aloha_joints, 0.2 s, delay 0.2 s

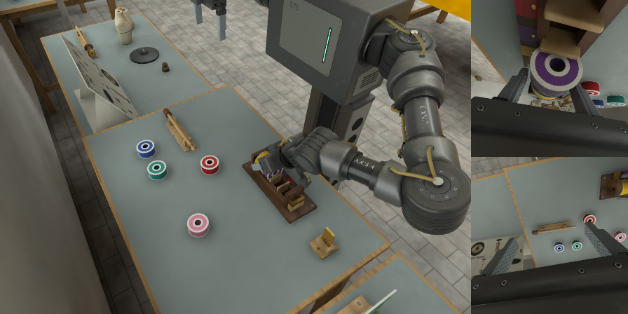R joints 139 30 -93 132 -75 46 -163, 345 -175 354, 0 0 -100, 0 100 0, 110. L joints 81 49 -104 134 -41 -8 71, 355 123 60, -4 -62 -78, 100 -6 0, 68. Torso joints 745. Camera 796 591 795, -38 -54 -75, -82 58 0
[1.418, 0.862, -1.808, 2.338, -0.709, -0.139, 1.236, 0.62, 2.422, 0.532, -1.618, 2.309, -1.312, 0.794, -2.843, 1.00, 0.745]

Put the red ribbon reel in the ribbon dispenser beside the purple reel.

[1.535, 0.908, -1.779, 2.394, -0.770, -0.050, 1.331, 0.62, 2.372, 0.587, -1.683, 2.303, -1.182, 0.737, -2.608, 0.73, 0.745]
